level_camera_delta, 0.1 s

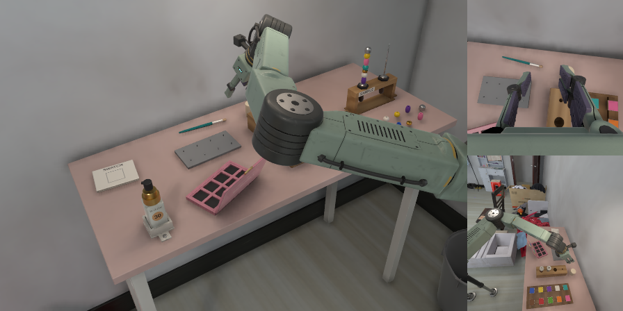R -25 590 1025, -35 81 47, 81 0 59, 52. Base. Camera 728, -4 63 78, 100 7 0

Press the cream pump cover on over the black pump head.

R523515546499502499500 B500500500
